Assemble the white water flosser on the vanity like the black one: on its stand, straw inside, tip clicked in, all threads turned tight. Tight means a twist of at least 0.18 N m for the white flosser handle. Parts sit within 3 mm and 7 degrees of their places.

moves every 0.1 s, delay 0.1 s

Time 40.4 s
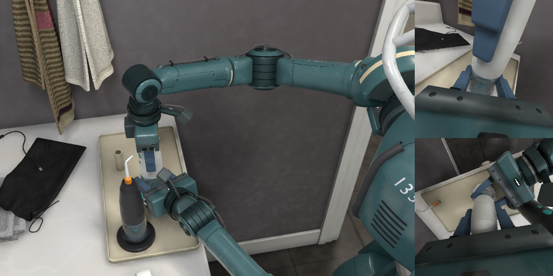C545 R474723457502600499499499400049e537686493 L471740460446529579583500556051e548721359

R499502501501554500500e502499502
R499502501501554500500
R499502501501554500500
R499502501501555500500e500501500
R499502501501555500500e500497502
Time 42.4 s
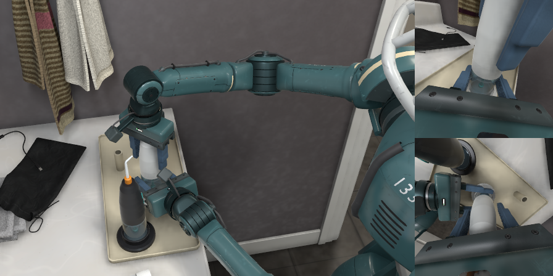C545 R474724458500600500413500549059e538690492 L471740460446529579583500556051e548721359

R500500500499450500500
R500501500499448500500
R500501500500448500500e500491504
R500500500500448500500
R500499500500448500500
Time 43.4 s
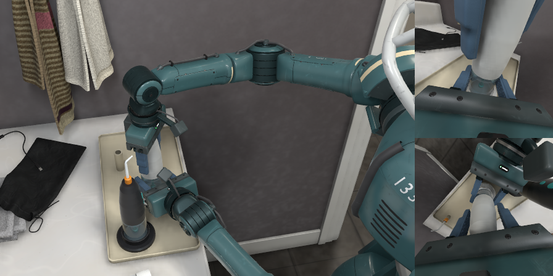C545 R474724458501600499476499403059e537684494 L471740460446529579583500556051e548721359

R500500500500447500500
R500500500500448500500e499491503
R500500501500449500500
R500500500500448500500
R500500500499448500500
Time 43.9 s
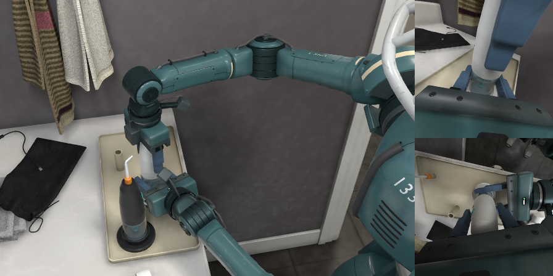C545 R474724458501600500565499424059e537681495 L471740460446529579583500556051e548721359

R500500500499448500500
R500501500500448500500
R499500500500448500500
R499500500499448500500
R500500500499450500500
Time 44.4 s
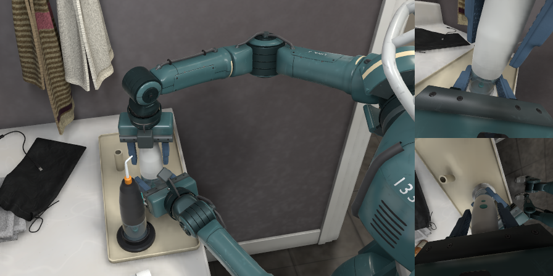C545 R474724458501600500600499509059e537679496 L471740460446529579583500556051e548721359

R501501501500461500500
R500500500500473501500
R500500500500486500500e501496502
hold
R499500500500500500500
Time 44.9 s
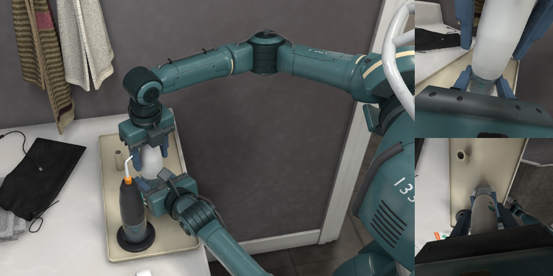C545 R474724458501600500581499558059e537678496 L471740460446529579583500556051e548721359

R499500500500500500488
hold
hold
hold
R500500500499501501496
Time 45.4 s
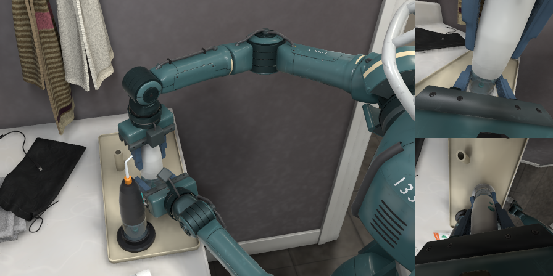C545 R474724458501600500581499558049e537678496 L471740460446529579583500556051e548721359

hold
R499500500500500500500
hold
hold
R500500500500522501500
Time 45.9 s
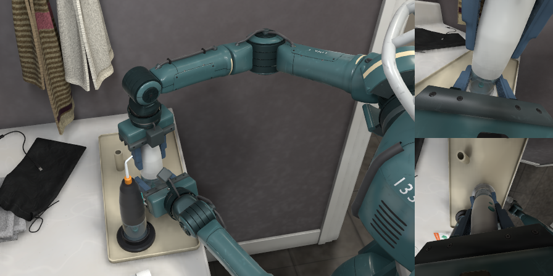C545 R474724458501600500581499558049e537678496 L471740460446529579583500556051e548721359

R500501500500544501500
R499501500500553500500
R499501500500553500500
R499501500500554500500e500503499
R499501500501554500500
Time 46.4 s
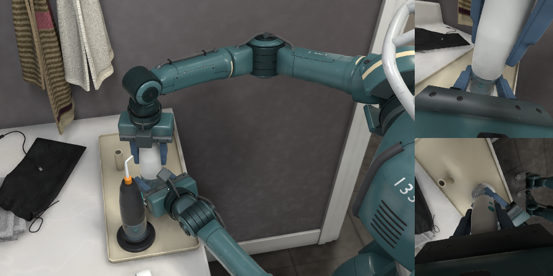C545 R474724458502600500599498483049e537680496 L471740460446529579583500556051e548721359

R499501500501555500500
R499501500501555501500
R499501500501554501500e501503500
R499501500501554500500
R498500500501554500500
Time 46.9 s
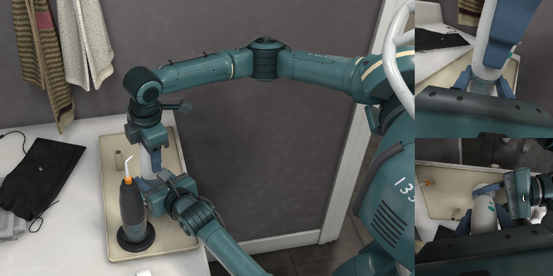C545 R474724458502600499540499408049e537682495 L471740460446529579583500556051e548721359

R498500500501554500500
R499501500501555500500
R499501501501554501500e500504499
R499501501501554500500
R499500501501555500500
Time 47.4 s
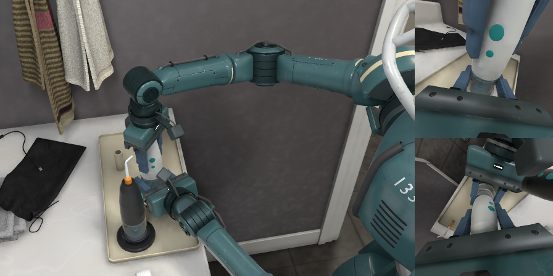C545 R474724457501600498446499416049e538684494 L471740460446529579583499556051e548721359

R499500501501554500500
R499500501501554500500e499504497
R499500501501554499500
R499500501501555499500
R499500501501555499500
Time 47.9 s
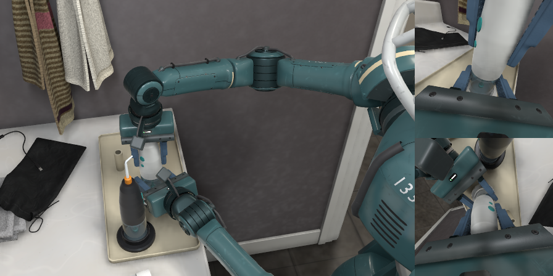C545 R474724457501600499400501499049e538687493 L471740460447530579583499556051e548721359

R500500501501550499500e500504497
R500500501501532500500
R500500500500513500500
hold
hold
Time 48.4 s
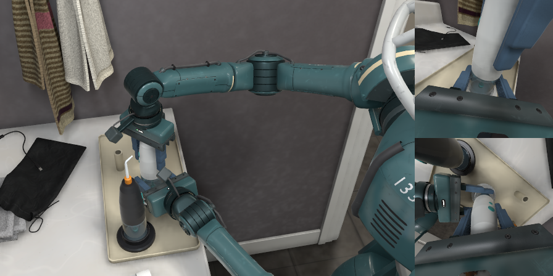C545 R474725458500600499416501554049e538690492 L471740461446530579583500556051e548721359

R500500500500500499510
hold
hold
hold
R500500500500496500500
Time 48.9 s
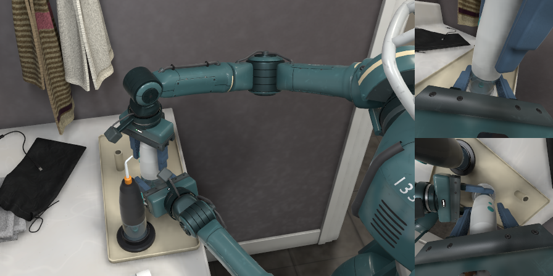C545 R474725458501600499416501554059e538690491 L471740460446529579583500556051e548721359

R500500500500478500500
R500500500500458500500
R500500500499449500500
R500501500499446500500
R500501501499446500500
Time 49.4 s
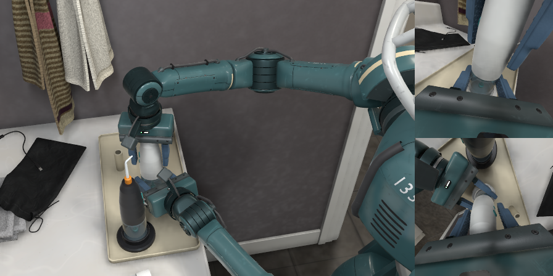C545 R474724457501600499400501498059e538688492 L471740460446529579583500556051e548721359

R500500501500446500500e501492505
R500500500500446501500
R500500500499446500500
R500500500499446500500
R499500500500446500500
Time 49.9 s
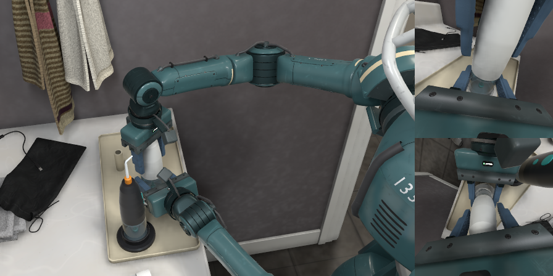C545 R474725458501600499447500415059e538685494 L471740460446529579583500556051e548721359

R500501500500447500500
R500500500500446500500e500493503
R500500501499447500500
R500500500499447500500
R500500500500446500500
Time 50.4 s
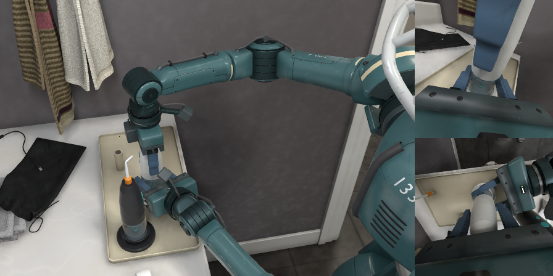C545 R474725458502600499540499408059e537682495 L471740460446529579583500556051e548721359

R500500500500446501500
R500500500499446500500
R500500500499446500500e499492502
R500500500500446500500
R500500501500446501500
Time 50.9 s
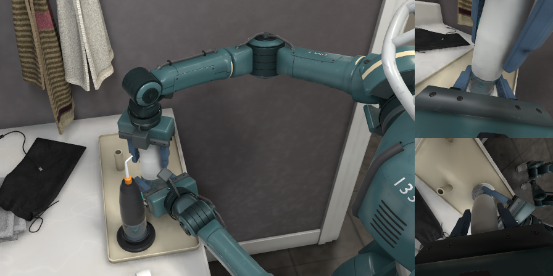C545 R474725458501600500598499482059e537680496 L471740460446529579583500556051e548721359

R500501500499446500500
R500500500499447500500
R499500500500447500500
R500500500500449501500
R500500500500459500500
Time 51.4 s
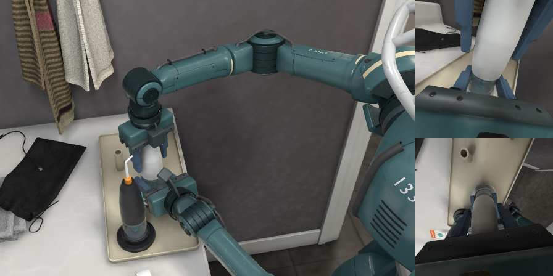C545 R474725458501600500571499571059e537678496 L471740460446529579583500556051e548721359

R500500500500472500500
R499500500500486500500
R500500500499495500500
hold
R500501500500500500487
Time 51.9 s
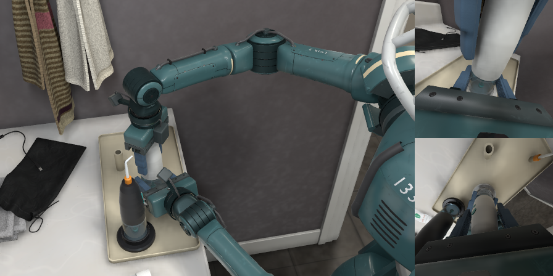C545 R474724458501600499541500591059e537677496 L471740460446529579583500556051e548721359

hold
R500500500
hold
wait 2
R500500500500522500500
R500500500500544500500e500500500
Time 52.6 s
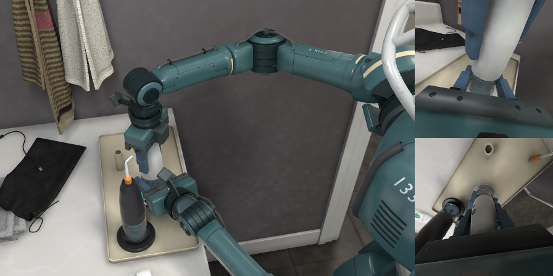C545 R474725458501600500544500590049e537678496 L471740460446529579583500556051e548721359

R500500500500553500500
R500500500500553500500
R499500500501554500500
R499500499501555500500
R499500499500555500500e500503499
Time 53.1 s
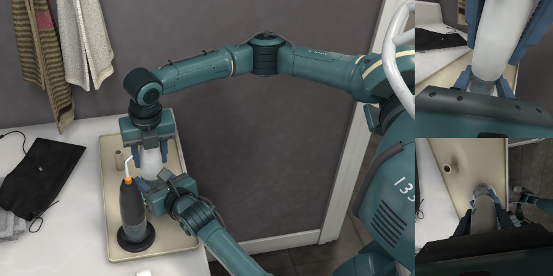C545 R474725458501600500599499515049e537679496 L471740460446529579583500556051e548721359

R499500500500554500500
R499500500500554500500
R499500500500554500500
R499500499500554500500e500502499
R499500499500555500500
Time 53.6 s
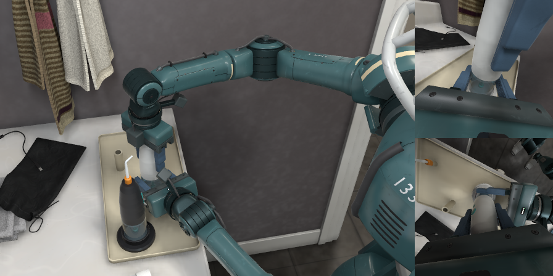C545 R474725458502600500568499426049e537681495 L471740460447529579583500556051e548721359

R499500500501555500500
R499500500501554500500
R498500500500553500500
R498500500501555501500e500503499
R498500500501555501500
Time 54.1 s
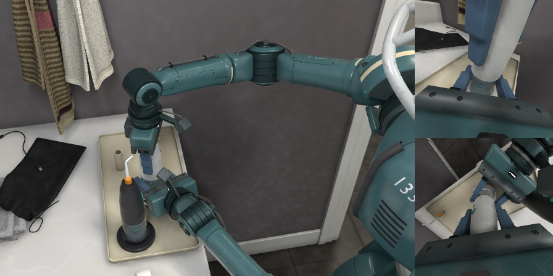C545 R474725457502600499477499403049e538684494 L471740460447529579583500556051e548721359

R499500501501553500500
R499500501500542500505
R499500500500530500500
R499500499500516500506
hold
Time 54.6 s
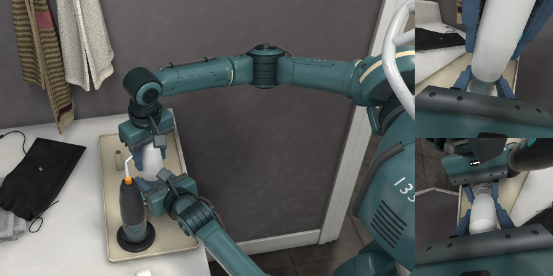C545 R474725458501600499418501442049e538686494 L471740460448530580583500555051e547721358

hold
R500501499
hold
hold
R500501499500502500513
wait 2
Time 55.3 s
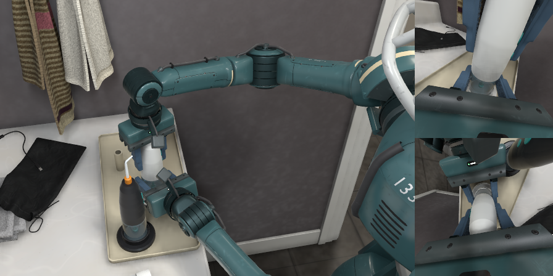C545 R474725458501600500417501444051e538686493 L471740460447530580583500555051e547721358

hold
R499496500
R499488500
R500479500
R500473500e497481504
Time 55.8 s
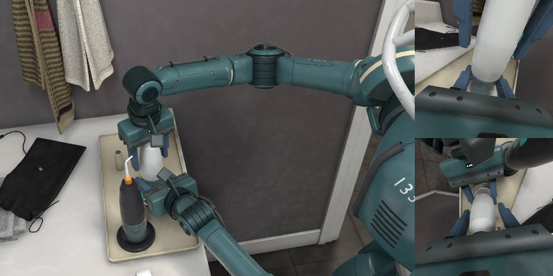C545 R474723457501600499416501445062e537685493 L471740460447530579583500556051e548721359

R499468502500495501500e497471507
R498465504501486502500e499469508
R496464507503477504500e500475506
R494465512504469505500e501472507
R493468518505464505500e505473510
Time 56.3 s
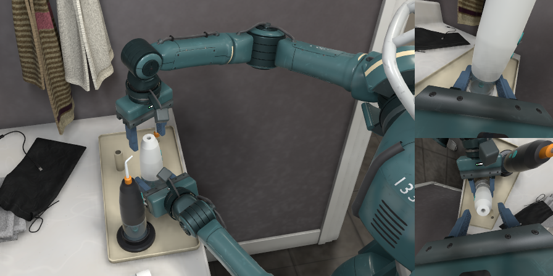C545 R473706459497600501428499431062e536673496 L471740460447530579583500556051e548721359

R493474522506464505500e508480511
R492479524508463505500
R491484525509463505500
R493489526509464504500
R494492527510463504500
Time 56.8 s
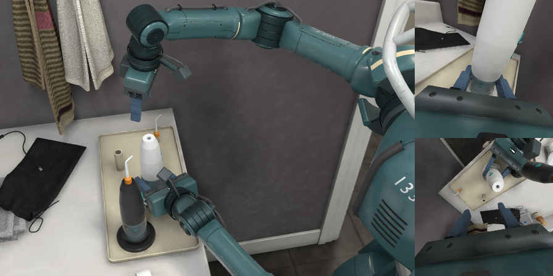C545 R469693470485599508485505401062e539663501 L471740460447530579583500556051e548721359

R495496526511463503497
R495499526513464503500
R496503526514464502497
R498507525514465502500
R500510523515465501497e518500515 Le500501501
